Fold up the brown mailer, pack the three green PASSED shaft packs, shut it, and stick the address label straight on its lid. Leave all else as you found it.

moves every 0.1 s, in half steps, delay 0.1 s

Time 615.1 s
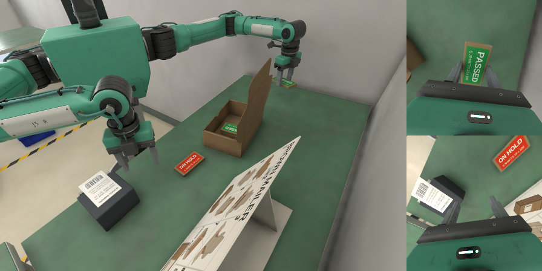C541 R453605345500600500598500522072e360555330 L585612466501600500584499554055e534564542

L390476493499482502500e477508525
L389478482500480500500
L393482467499480502500
L397488455500480503500
L404496440500480503500e531496466
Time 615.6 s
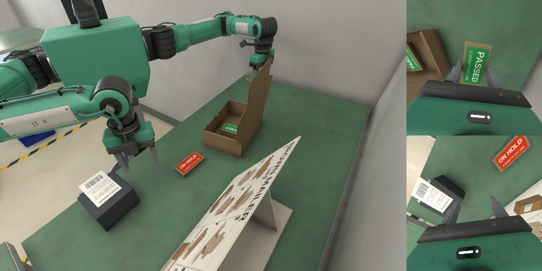C541 R453605345500600500598500522072e360555330 L554607460501600500572500569055e529566548

L414500428499480502500e543496447
L427504415499482502500e555494426
L438506406500484500500
L447510400500486500500
L453512400499486502500
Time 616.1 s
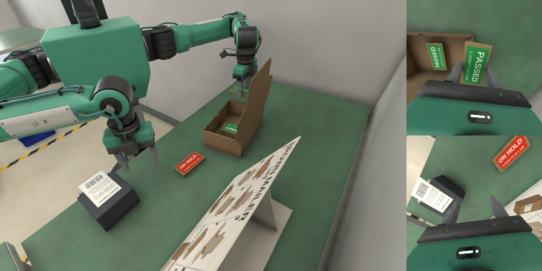C541 R453605344500600500598500522072e361555330 L536610436501600501560499580055e543564528

L457512401499486502500
L463512403497488500500
L471510422498490499500
L480506445500492500500
L487500471
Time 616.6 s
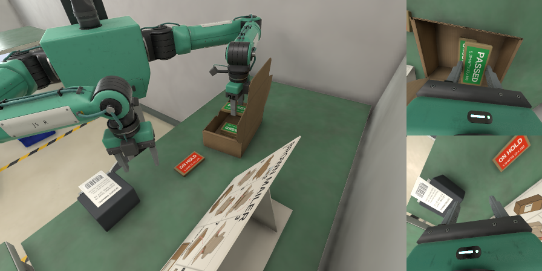C541 R453605344500600500598500522072e361555330 L528614414500600501551499586055e552563503

hold
hold
hold
R491490492500494500500 L500512500
R481478482500484500496 L501530498500502500500
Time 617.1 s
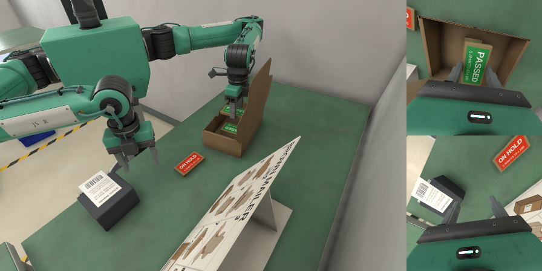C541 R452604344500600500597500524072e360555330 L528615413500600500551500586055e553563502

R467464471501474498500 L501554498e502506494
R458456463501468498500 L498566499e502506494
R453452457500464500500 L497558500e503506497
R453454457500462500500 L499540502498500499517
R452456458500462500500 L499518502
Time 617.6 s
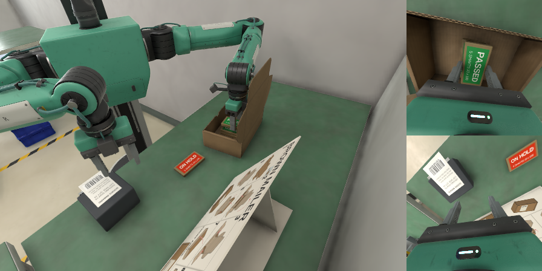C541 R442593334500600501586499551068e349551329 L528630412500600500551500586067e553565501

R450458457500462500496
R448462456500462500500
R448468456501462498500 L497494500
R449470458501462498500 L497480500
R447472460500464500500e465492502 L496458502
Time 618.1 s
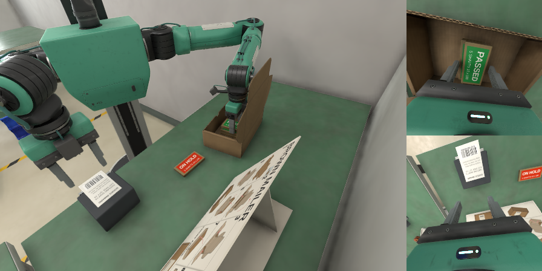C541 R431585323501600502565498576064e340550329 L528630412500600500551500586072e553565502

R447476460500464500500e466490504 L492432501500502500500
R447480460500462500496e465486505 L484414497500506500500
R447486460500462500500e468488505 L466424485500514500500
R447488460500462500500e468496505 L446444472500522500496
R449492461500462500500e467494506 L429456460502530501500
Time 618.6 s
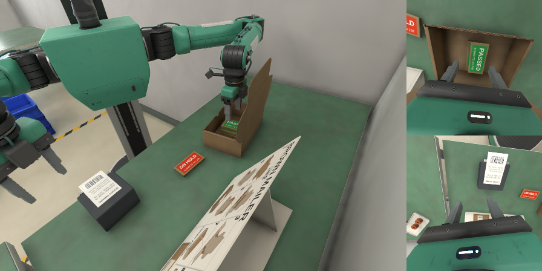C541 R417579312500600503535497594060e329547330 L523613410500600500557500582070e553562500

R449496461500462500500e468486508 L420456456502534501500
R449498464500462500500e468490508 L415454452500536500500
R451502465501462498495e472502506 L417456450500536500500
R452508467501462498500 L419458444499536502500
R457510468500464500500 L423460443499536502496
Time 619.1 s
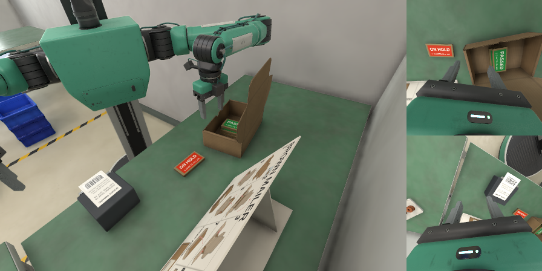C541 R405579301500600504500496600055e320545332 L502601397500600500580500559068e555557476

R466508475500472500500 L427462438500536503500e481474397
R477504484498482499500 L431464436500536503500
R488500493498490499500 L436464433499536502500
R494498501 L440468431500536500500
L444470429500536500500
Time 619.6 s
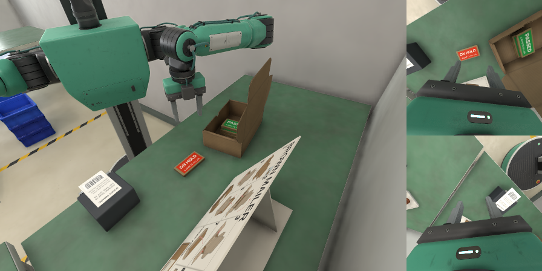C541 R398581296500600504481496598055e315548333 L482591377498600501597501526064e546550443

L447472426499536502496
R500498503 L451476424499536502500
L455478422499536502500e449488423
L459480420499536502500e449486430
L462482420497536500495
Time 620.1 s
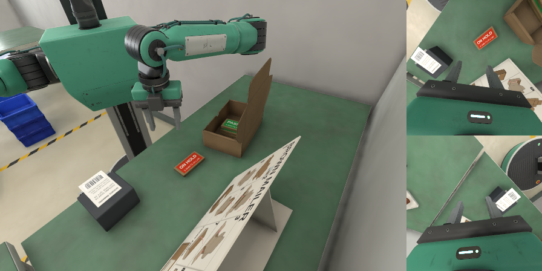C541 R398581296500600504481496598055e315548333 L469584356497600502600503492060e533546421

L462486420497536500500
L463488421499536502500
L463492421499536502500
L465492425497534500500
L474494443497526500500
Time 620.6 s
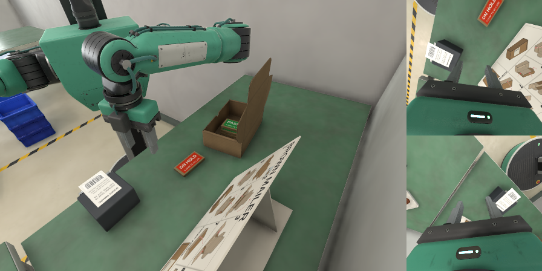C541 R398581296500600504481496598055e315548333 L460582336497600502593504462055e521546407

L483496463498518499500
L494496482
L500496497499502502500
L502498504499500502500
hold
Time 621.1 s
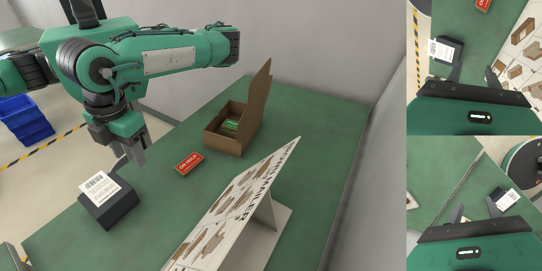C541 R398581296500600504481496598055e315547333 L457581329497600502588504452055e512546401

hold
hold
L503498503
R502498504
hold
hold
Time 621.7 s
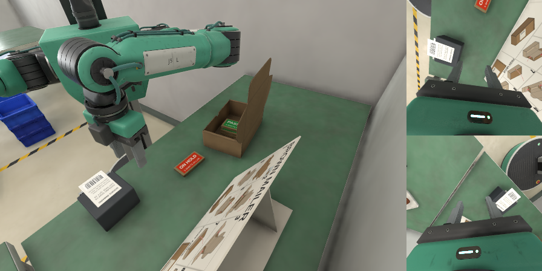C541 R398581296500600504481496598055e315548333 L457581329497600502588503452055e513546401

hold
B498502503
B493507513
R503496505499500502500 L503498505 B486513528
B478520542
B471526553
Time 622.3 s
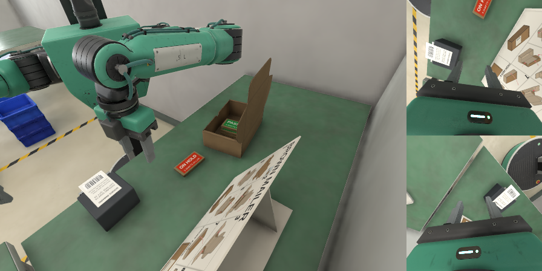C541 R409582301500600504475496597055e329547334 L466582337497600502590503457055e520546418

B466531563
B463533570
B461534573
B461534573
B463533570
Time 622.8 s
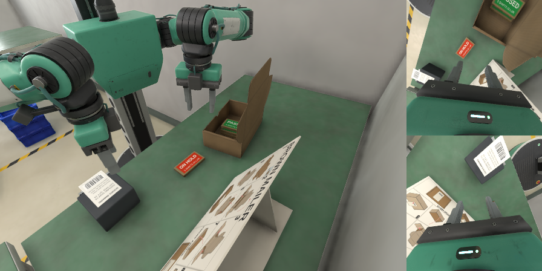C541 R456581337498600503452497588055e371547349 L503582386497600501598504481055e535546478

B467530564
B472526555
B478520543
B485514529
L495500496 B492507515
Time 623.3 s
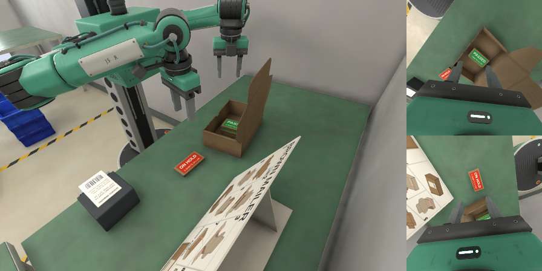C541 R487581374498600502435497576055e399547365 L523581431496600500600504501055e536546522

hold
hold
hold
hold
hold
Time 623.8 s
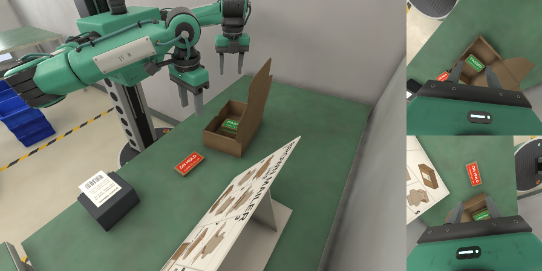C541 R489582375498600503434496575055e399547366 L524582433497600500600503503055e535546524

hold
hold
R512486494500496500500 L509490505500506500500
R529472490500492500500 L524476509500514500500
R554456484500486500500 L547462518500522500500
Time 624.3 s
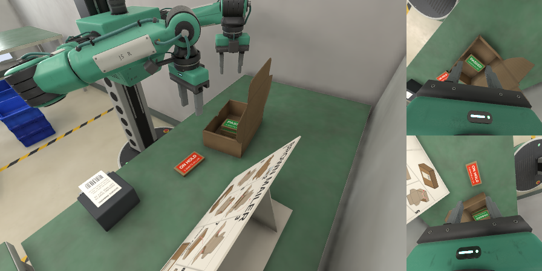C541 R491580375498600503433496574055e402546367 L525580434497600500600503499055e535545525

R576452479500480500500 L568454524500530500500e499466514
R592462479498478499500 L585456528500532500500e498460519
R598482484497476500500 L592462526498532499500e498474512
R591516486497476500500 L595482520500532500500e497494500
R578544489498478499500 L596504511500532500500
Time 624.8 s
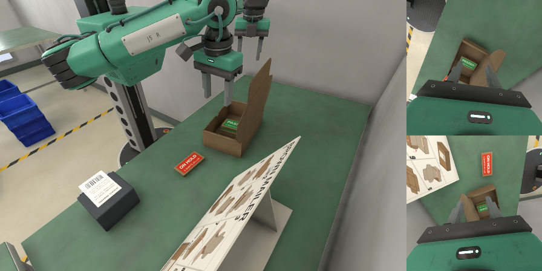C541 R510572370497600503421496562055e422541376 L543571439497600501597504475055e535538529

R552552490498482499500 L588534497500532500500
R528544494498488499500 L571554486500528497500
R510524498 L545552483500520497500
L527538486500514497500
L511518493
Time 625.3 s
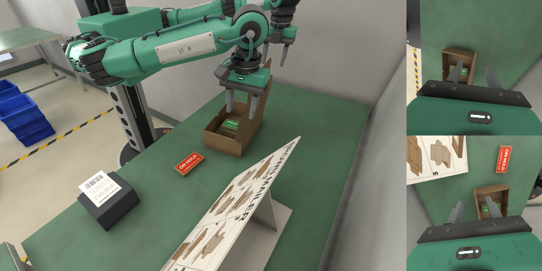C541 R523582367497600502414496550055e434545384 L564579438496600502587504451055e534543523

hold
hold
R499510504500498500497 L497512503500500500497
R497524503 L496526505
R499538502498500499497 L493538505498498499497
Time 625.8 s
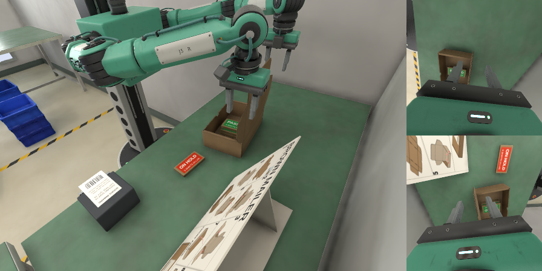C541 R523583368497600502413497550052e434546384 L566583437497600502586503448052e534545522

R499544502497500497500e495520493 L492544507e510520513
R496540505500498497497 L491540508498500499497
R496528505 L492528507498500499500
R496516502500500500497 L495514503498500499497
hold
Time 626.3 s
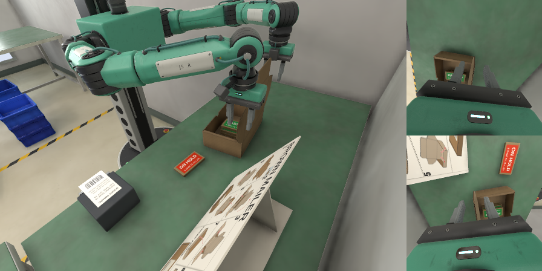C541 R523594368499600501413498549043e432551381 L564594438499600501586502449043e537550526

R499498502498500499497 L499500502500500500497
hold
R497498503500500500497 L497498503500500500497
R497498503
R499498502500500500497 L499498502500500500497
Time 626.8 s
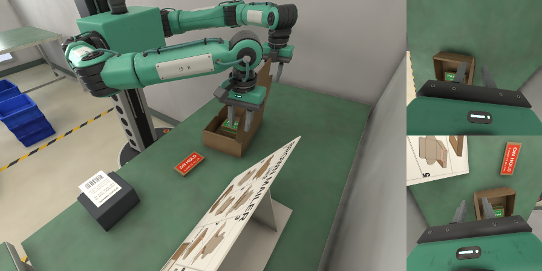C541 R523594368499600501413499549037e431551380 L564594438499600501586502449037e537550526

hold
R499498502500500500497 L497498503500500500497
R497498503 L497498503
R497498503500500500497 L499498502500500500497
hold
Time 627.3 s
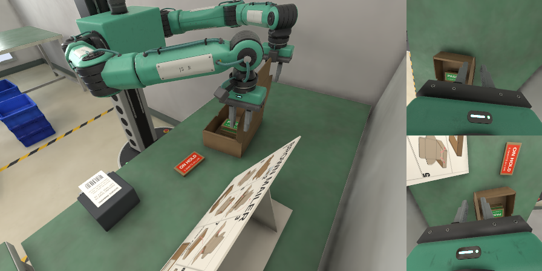C541 R523594368498600501413498549028e432551381 L564594438499600501586502449028e537550526

R499498502500500500497 L497498503500500500497
L497498503
R497496503500500500497 L499498502500500500497
hold
R499498502500500500497 L497498503500500500497
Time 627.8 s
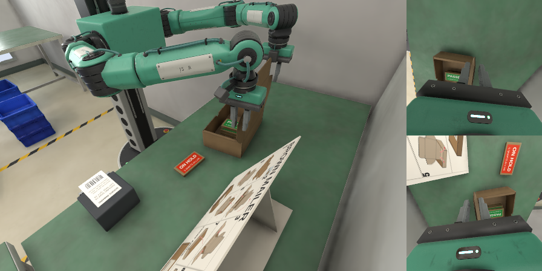C541 R523594368498600501413498549022e432551381 L564594438498600501586502449022e537550526

L497498503
R497498503500500500497 L499498502498500499497
L499498502
R497498500498500499497 L497498503500500500497
R499498502
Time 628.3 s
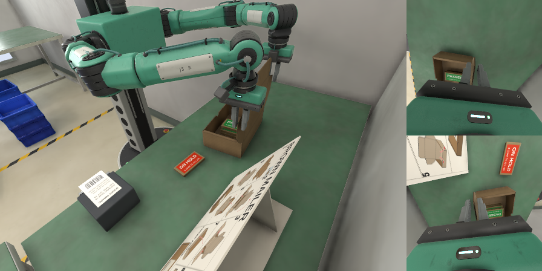C541 R523594368498600501413498549013e432551380 L564594438499600501586501449013e537550526

R497498503500500500497 L499498502500500500497
hold
R499498502500500500497 L499498502500500500497
R499498502
R499498502500500500497 L497498503500500500497
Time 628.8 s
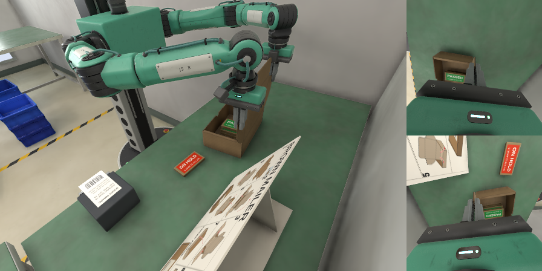C541 R523594368499600501413498549004e432551380 L564594438499600501586502449003e537550526

hold
hold
L497498503500500500507
hold
R497498503500500500507
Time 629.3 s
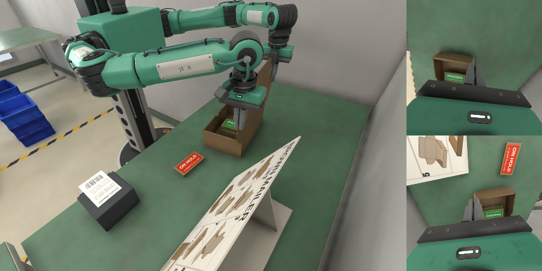C541 R523594368498600501413498549002e432551381 L564594438499600501586502449002e537550526

hold
R497498503500502500500
R496498505500508500500 L495498503500494500500
R493498505500514500500 L492498504500484500500
R490498510500524500500 L488498506500474500500
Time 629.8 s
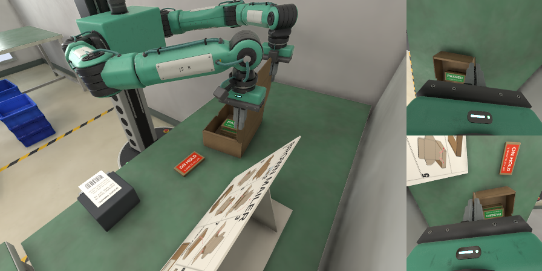C541 R523594368498600501414498551002e431551380 L564594438499600501587502451003e537550526

R487498513500534500500 L484498507500466500500
R486498514500538500500 L481498508500462500500
R487498516500538500500e493496497 L479498506500462500500
R487498516500538500500 L481496505500462500500e500498500
R488498518500540500500 L482496503500462500500e499494502
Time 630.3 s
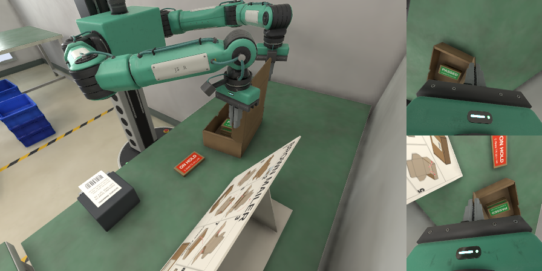C541 R520594370499600501432499574002e428551378 L560594439499600501598501479003e538551529

R489498520500540500500 L480496502500462500500e499496502
R491498518500538500500 L480496502500462500500e499500494
R492498519500538500500 L480496499500462500500e498500493
R494498521500538500500 L481496498500462500500e498500490
R494498521500538500500 L481496498500462500500e498502490
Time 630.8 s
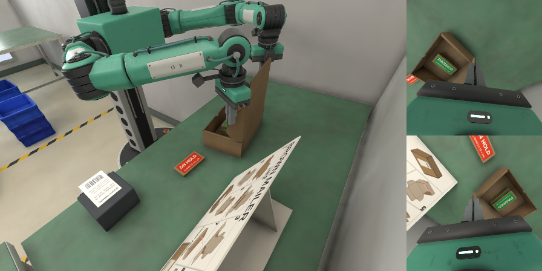C541 R517594374499600500463499593002e425551376 L556594440499600501599501515003e538549530

R496498520500538500500 L483496496500462500500e496500492
R496498520500538500500 L481496495500462500500e496498486
R499498520500538500500 L482496493500462500500e495498491
R499498520500538500500 L484498492500462500500
R501498521500538500500 L484498492500462500500
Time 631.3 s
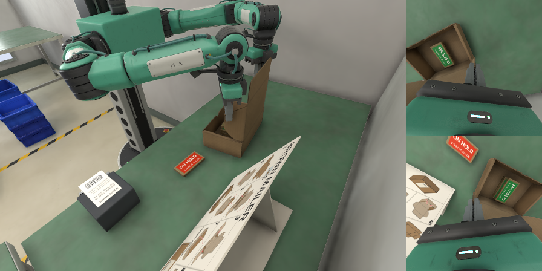C541 R516594379499600501498499600002e424550376 L551594438499600501587501549003e538549529

R502498520500538500500 L485498490500462500500
R504498521500538500500 L485498490500462500500
R505498519500538500500 L488498490500462500500
R505498519500538500500 L488498490500464500500
R505500519498536496500 L488498490498464499500
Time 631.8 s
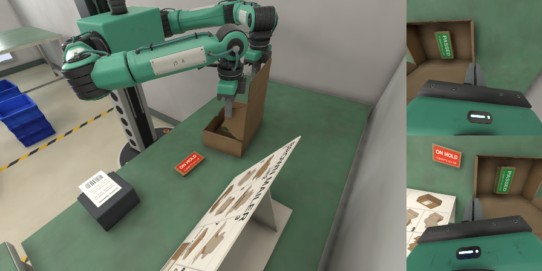C541 R517594384498600501533500594002e425551376 L547594435499600501565500576003e537549527

R502502520496532492500 L486500491497466495500e497496495
R495506516490520481500 L484504500493480489500e503492513
R487508513483508471500 L484508507490492484500
R483510512481500466507 L483510512488498483500
R483512512481500466500e440506472 L483510512488500483500
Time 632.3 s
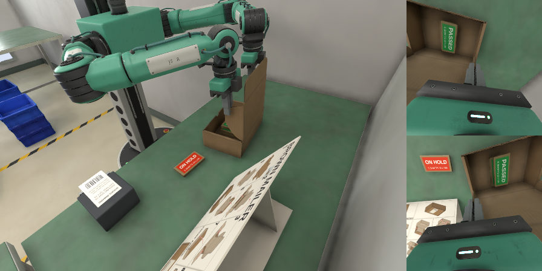C541 R517595388511599493554500584003e419551373 L544595434507600497546500589003e537547529

R484512510479500465500e445508476 L486510511488500483500
R484514510481500466500 L486512511488500483500
R485516509481500466500 L487512510490500481500
R485516509480500468500 L487514510490500481500
R487518507480500468500 L488514508488500483500
